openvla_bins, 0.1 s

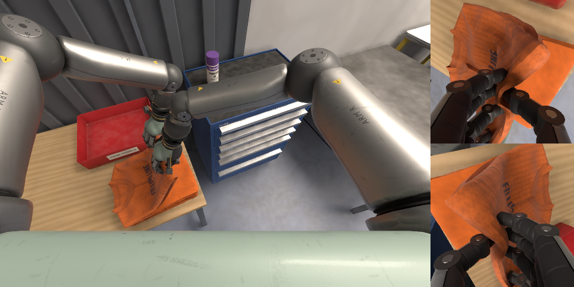R -199 84 662, -40 58 71, -89 -5 -45, 5, tips 0 -14 145, 23 3 146, 0 9 148, -23 2 146. L -245 3 716, -34 67 66, 71 -28 65, 3, tips 0 8 145, 23 -3 147, 0 -12 149, -23 2 144. Base. Head 0 57. Camera 1640, 0 -54 -84

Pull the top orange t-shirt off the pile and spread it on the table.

124 123 117 128 128 128 0 128 128 128 128 128 128 128 128 128 128 128 128 124 124 117 129 129 128 0 128 128 128 128 128 128 128 128 128 128 128 128 128 128 128 128 128
